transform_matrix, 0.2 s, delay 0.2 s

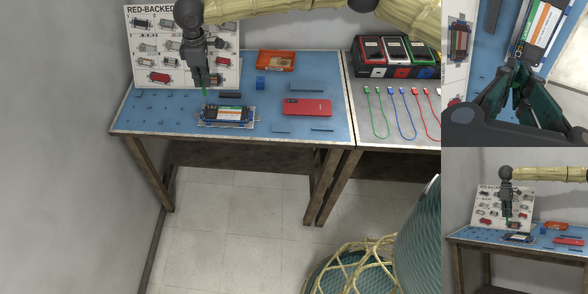R 863 -17 960, 0 0 -100, -62 78 0, 6. Base. Camera 271 425 1585, 46 -37 -81, -72 -69 -9
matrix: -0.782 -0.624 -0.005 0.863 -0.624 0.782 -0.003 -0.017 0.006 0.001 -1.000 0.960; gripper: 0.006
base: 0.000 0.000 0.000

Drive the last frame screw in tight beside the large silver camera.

matrix: -0.798 -0.603 -0.005 0.862 -0.603 0.798 -0.001 -0.018 0.005 0.002 -1.000 0.956; gripper: 0.000
